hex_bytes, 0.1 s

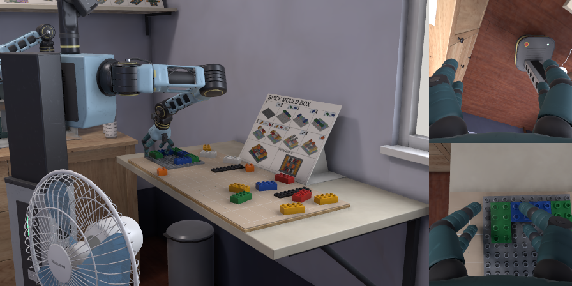R -243 459 1952, -28 83 48, 86 -1 51, 50, tips 19 -33 132, 19 33 131, -19 43 131, -19 -44 131. L -696 212 2084, 0 100 0, 83 0 -55, 112, tips 19 66 131, 19 -66 131, -19 -66 131, -19 66 131. Base. Camera 510, 0 22 98, 100 1 0

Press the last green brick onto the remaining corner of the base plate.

7948617217B479786A8838008008008008008008007F07FF8008127FE800800800800800800000800800800800800800800800800800800800800800800
